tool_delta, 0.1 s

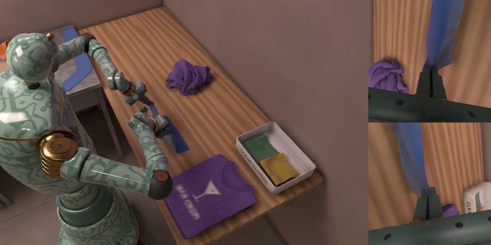R -107 1023 810, 42 80 43, 71 -59 39, 2. L -205 1033 1000, 57 81 13, -75 58 -33, 2. Base. Camera 1984, -3 77 64, 100 3 0

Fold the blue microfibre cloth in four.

R500478502495501496499 L501520502506502503498
